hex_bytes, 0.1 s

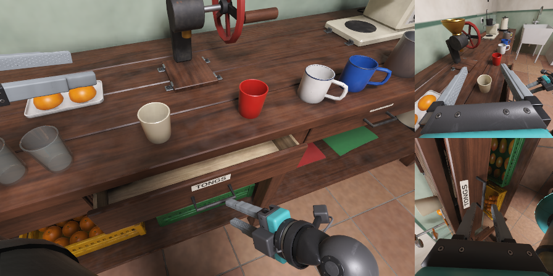R 58 468 195, -53 63 56, 23 75 -62, 36. L -197 175 292, 71 25 66, 69 -4 -72, 80. Camera 544, 0 75 66, 100 0 0

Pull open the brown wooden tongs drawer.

8058008557F97EB7F697D800800800800800800000
